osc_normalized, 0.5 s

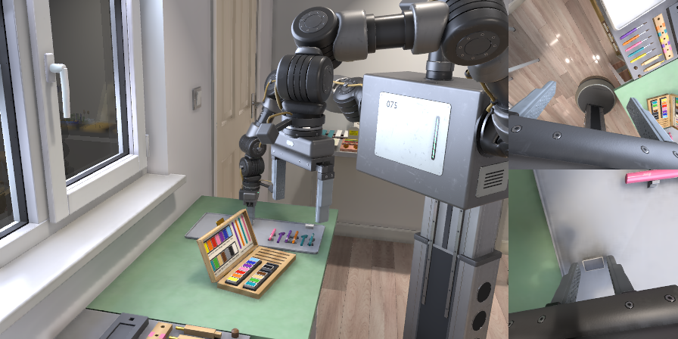R 151 -688 27, 0 0 -100, 63 78 0, 41. L 598 177 457, 0 0 -100, 0 -100 0, 110. Base. Camera 1090 808 756, -51 -81 -29, -85 53 2

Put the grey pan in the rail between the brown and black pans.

[0.002, 0.002, -0.021, 0.000, 0.000, 0.000, 0.49, 0.000, 0.000, 0.000, 0.000, 0.000, 0.000, -1.00, 0.000, 0.000, 0.000]
